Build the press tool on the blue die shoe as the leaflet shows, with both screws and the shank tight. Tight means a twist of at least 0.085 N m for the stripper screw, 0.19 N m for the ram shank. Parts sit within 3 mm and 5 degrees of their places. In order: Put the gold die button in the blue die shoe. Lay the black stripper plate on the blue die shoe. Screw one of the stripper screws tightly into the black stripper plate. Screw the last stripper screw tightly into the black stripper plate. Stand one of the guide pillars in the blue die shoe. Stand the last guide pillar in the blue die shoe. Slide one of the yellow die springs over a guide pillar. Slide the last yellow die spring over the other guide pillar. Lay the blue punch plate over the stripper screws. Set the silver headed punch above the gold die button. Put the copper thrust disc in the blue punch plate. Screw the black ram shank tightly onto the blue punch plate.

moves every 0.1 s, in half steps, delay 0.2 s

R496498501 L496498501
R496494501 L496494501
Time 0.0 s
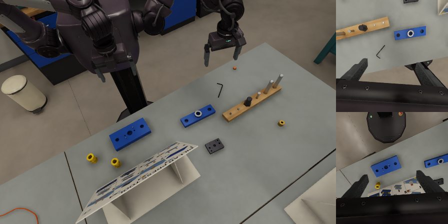C558 R441633373500600500597500522110e362550386 L541639392500600500403500477110e517564464

R497482503e504482499 L497480503e501482497
R497466503e504464499 L499464503e501464497
R497452503e504456501 L499452503e501456496
R496448501e503458503 L496448501e498456494
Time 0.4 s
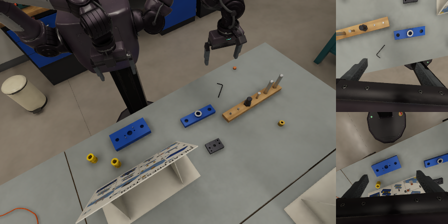C558 R441628373500600500597500523110e362546386 L541635392500600500403500477110e516560464

R498452501e503458503 L496450501e499456496
R498456501e504458501 L496456501e501458496
R499460503e504460499 L496460501e503460497
R497462503e504460499 L499462503e503462497
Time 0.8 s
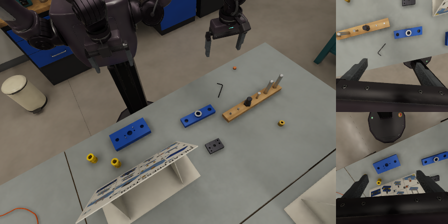C558 R441618373500600500597500522110e361536387 L541624392500600500403500477110e516550464

R496470501e504462494 L499470503e506464498
Re504476492 L496484501e506478500
hold
hold
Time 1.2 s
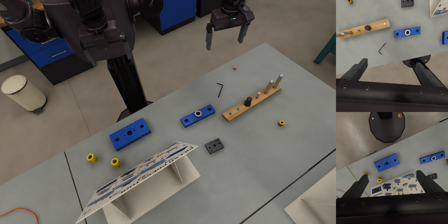C558 R441612373500600500597500522110e362529386 L541618392500600500403500477110e517543464

hold
L497496503
hold
R497498503 B506503500
B517510501
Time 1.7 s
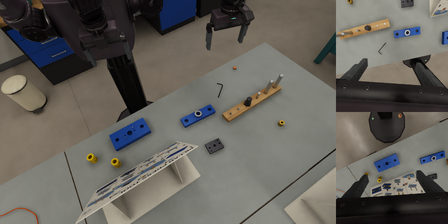C558 R441612373500600500597500523110e362529386 L541618392500600500403500477110e516543464

B529517501
B538521501
B543523501
B541523502
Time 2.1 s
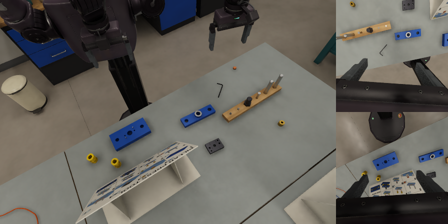C558 R447612367500600499597500523110e371529376 L547617386500600500403500477110e525543454

B535520502
B526514501
B513507500
hold
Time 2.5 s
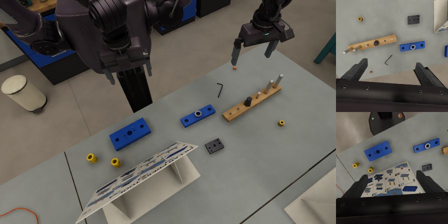C558 R463613350499600501597501523110e382529362 L563619370499600501403499477110e537543442

hold
hold
hold
hold
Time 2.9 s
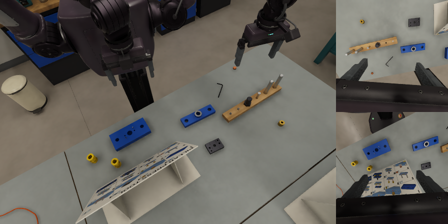C558 R462611351500600500597500523110e383529362 L561617371500600500403500477110e537543442

hold
hold
hold
hold
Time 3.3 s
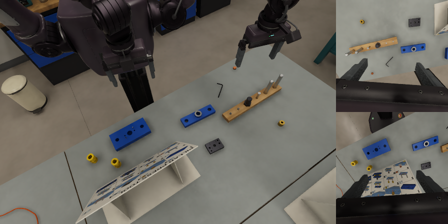C558 R464612349499600500597501523110e384529362 L563619369499600501403500477110e538543441

hold
L500500500
L506502498498500501500
L511502502495500504500
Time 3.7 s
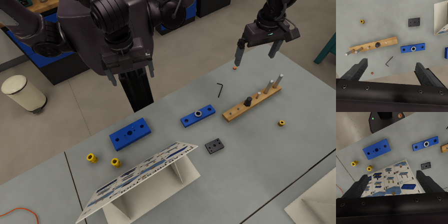C558 R463612350500600500597500523110e383529362 L562618370500600500403500477110e538543441

L515504507491500505500
L520506510489500506500e519526517
L529512509488500509500e525532516
L535518509486502509500e528538520
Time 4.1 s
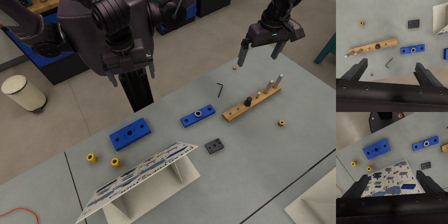C558 R463612349500600500597500523110e383529362 L566619370497600496403496477110e540547444

L539526509484502510500e529546521
L541536509483504511500e532554523
L541546509481506513500e535560519
L539556507481508513500e537568514
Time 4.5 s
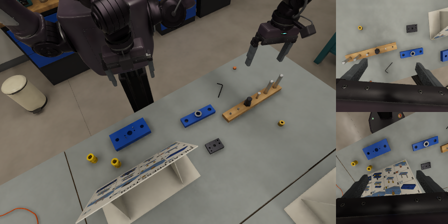C558 R463612350500600500597500523110e383529362 L574624372488598485403485479110e546557449

L536568504483510511500e539574507
L531580497484512510500e538576499
L524588489484514510500e538578488
L515594484486518509500e537578478
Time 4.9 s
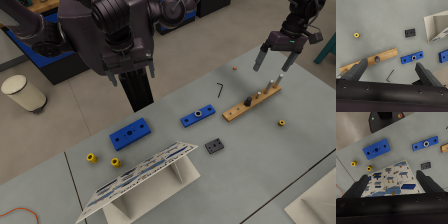C558 R463612350500600500597500523110e383529362 L583638373477593472404473489110e554573451

L506598476489524506500e535576468
L498598471491528503500e533570456
L493594464493530498500e530562449
L490588461496532495500e526556437
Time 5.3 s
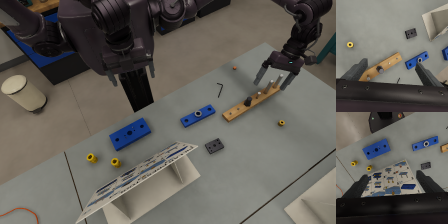C558 R463612350500600500597500523110e383529362 L587660368466588468406467507110e562589445

L489578457497536492500
L491570458498538488500
L498556460499538485500e514528427
L507542461500538483500e509514425
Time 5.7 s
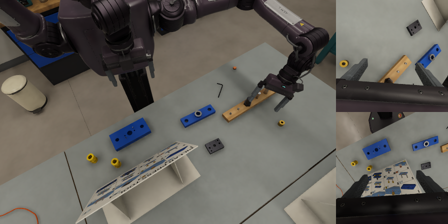C558 R463612350500600500597500523110e383529362 L586680358461589475411470533110e567600430

L517528460501540478500e502496423
L525514463501540474500e503488425
Re508498499 L533500469503536473500e498484430
L536494476506532475500e495482438
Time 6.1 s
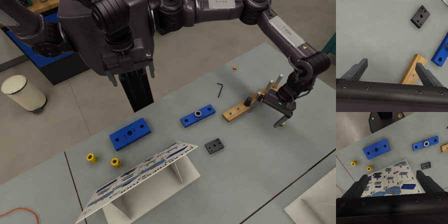C558 R463612350500600500597500523110e383528362 L588689349468594486421482559110e568600414

L544480474504530475500e489480440
L543474478505526477500e494476447
L541470483505522477500e488478453
L538468486505518479500e491480463
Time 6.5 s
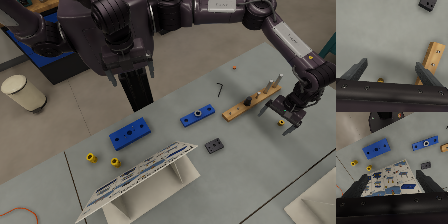C558 R463612350500600500597500523110e383529362 L598686343483598495436493577110e567595403

L532470488504516482500e491482469
L523474492502512487500e491484476
L514482497501508491500e494490483
L506488500
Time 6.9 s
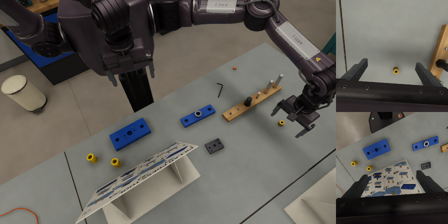C558 R463612350500600500597500523110e383529362 L606680339497600499447499585110e565591398

hold
hold
hold
hold
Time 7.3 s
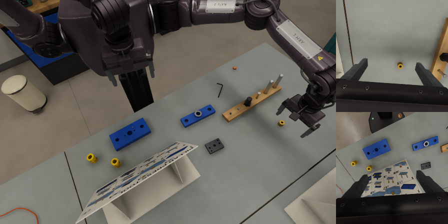C558 R463612350500600500597500523110e383529362 L608679339500600500449500586110e565590397

hold
hold
L493496505
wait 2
L497496503
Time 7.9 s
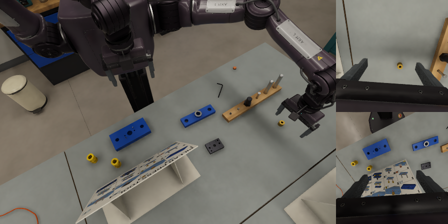C558 R463612350500600500597500523110e383529362 L607679339500600500449500586110e565590397

hold
R496500501500502500460 L497498503500500500460
R493502498500518500460 L502508512500500500460
R487506494500540500460 L508522523500500500460
R475518484500564500500 L515536535
R460530472500584500460 L520548544499500498460
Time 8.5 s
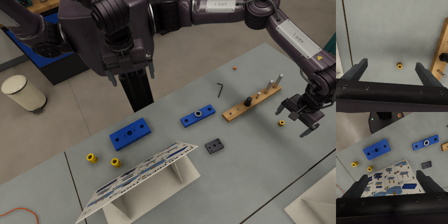C558 R463612349500600500599500513110e383530360 L608680341500600500449500586109e565591399

R447540460499594498460 L523556547499500498460
R438546452499600498500 L524560549500500500471
R431550450500600500500 L521558548e499538503
R430552449500600500500 L519552542e500536500
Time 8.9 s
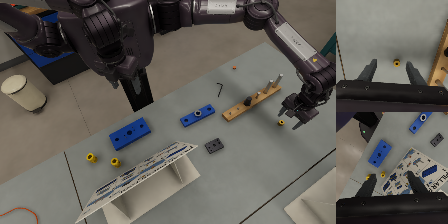C558 R454620342500600500587500450062e374536350 L614692350500600500449500586052e566596402

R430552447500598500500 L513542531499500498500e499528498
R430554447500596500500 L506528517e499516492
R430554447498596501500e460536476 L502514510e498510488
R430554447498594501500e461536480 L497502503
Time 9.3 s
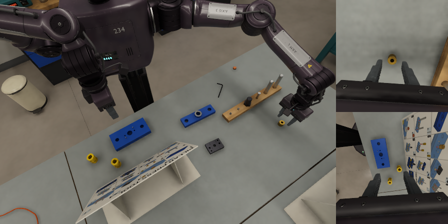C558 R439632329501600501528500404052e363545342 L618703357500600500449500586044e567602403

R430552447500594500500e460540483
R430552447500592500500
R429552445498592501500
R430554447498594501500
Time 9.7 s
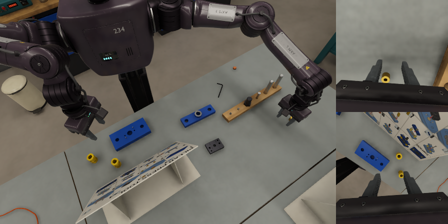C558 R424644317501600500457501410052e352554338 L618704358500600500449500586044e567602403

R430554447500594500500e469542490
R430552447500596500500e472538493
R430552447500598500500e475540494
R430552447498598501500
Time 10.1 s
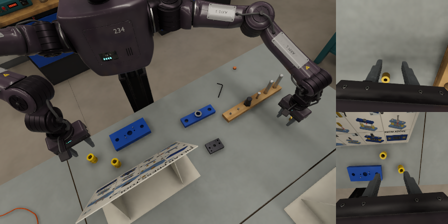C558 R409656305501600500408501461052e344564337 L618704358500600500449500586044e567602403

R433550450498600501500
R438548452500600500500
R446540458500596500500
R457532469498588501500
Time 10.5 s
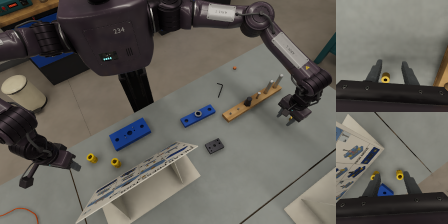C558 R394668293500600500407500536052e338574336 L618704358500600500449500586044e567602403

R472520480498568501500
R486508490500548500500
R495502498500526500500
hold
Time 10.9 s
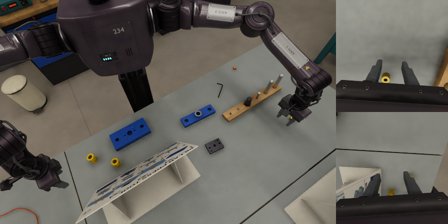C558 R386674286500600500443500582052e336579335 L618704358500600500449500586044e567602403

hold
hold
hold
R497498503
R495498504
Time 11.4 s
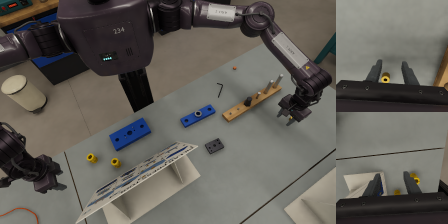C558 R386674286500600500449500586052e336579335 L618704358500600500449500586044e567602403

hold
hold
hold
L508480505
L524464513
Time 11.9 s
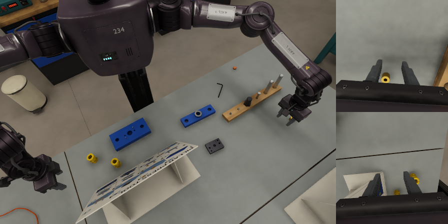C558 R386674286500600500449500586052e336579336 L618704358500600500449500586044e567602403

L544458520
L556464525
L552492522
L538522516
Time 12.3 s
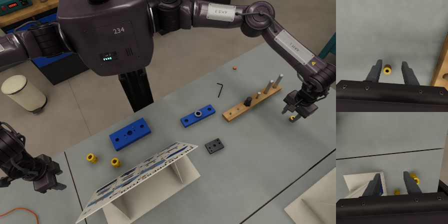C558 R386674286500600500449500586052e336579336 L626698361500600500449500586044e565602398

L517534507
L503532503
L495518504
L496504506
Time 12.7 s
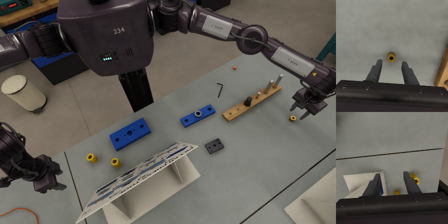C558 R386674286500600500449500586052e336579336 L633703363500600500449500586044e561613388

hold
hold
hold
hold
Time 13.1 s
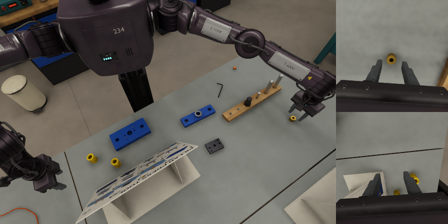C558 R386674286500600500449500586052e336579336 L633704363500600500449500586044e560614388

L496506499
L496518499
L494522500
L494518502500500500460
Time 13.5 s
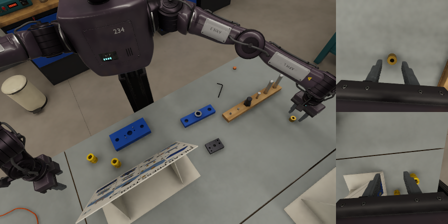C558 R386674286500600500449500586052e336579336 L633706363500600500449500586044e560616388

L497508503500500500460
L497502503499500498460
L494498502499500498460
L494496502500500500473
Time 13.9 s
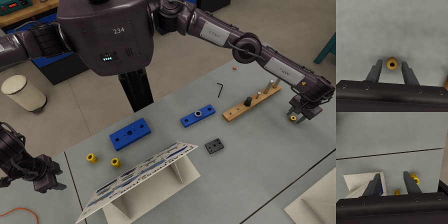C558 R386674286500600500449500586052e336579336 L633710363500600500449500586035e559618387

hold
hold
hold
hold
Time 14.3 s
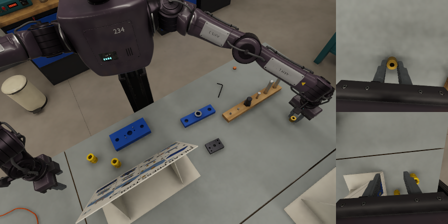C558 R386674286500600500449500586052e336579336 L633710363500600500449500586024e559618387

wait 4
L484480504
L467466503500498500500
L448466504
R497498503 L434468500
